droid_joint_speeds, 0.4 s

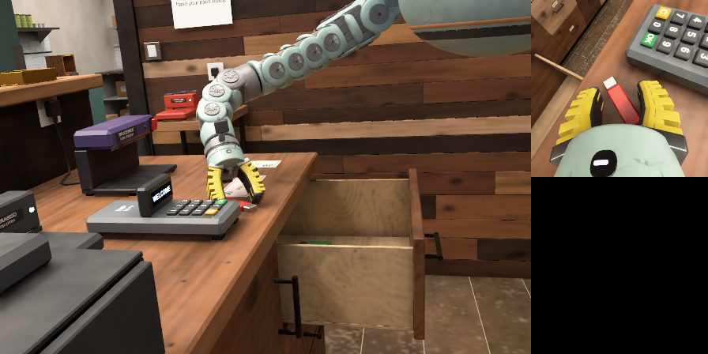R joints -58 22 -12 2 39 -26 82, 162 479 236, -73 15 -67, 19 98 1, 48. Torso joints 702. Camera -638 874 513, 84 -48 -26, -51 -86 -8

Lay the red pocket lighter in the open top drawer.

[-0.05, 0.01, 0.03, -0.01, 0.04, 0.00, -0.03, 0.91, 0.000]
